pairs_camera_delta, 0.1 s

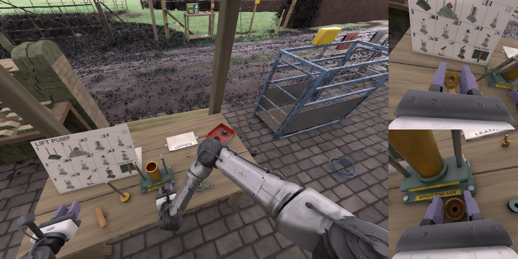R -146 314 707, -28 -31 91, 95 -23 21, 43. L -462 294 503, -29 -40 87, 95 -24 21, 30. Base. Camera 1521, 0 -67 -74

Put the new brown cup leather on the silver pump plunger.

R: position x=-3 y=-20 z=-23 rotation rx=+0.0 ry=-1.5 rz=-1.7 grip=-3 | L: position x=+0 y=+0 z=+0 grip=-3 | base forward=+0 left=+0 turn_left=+0.0
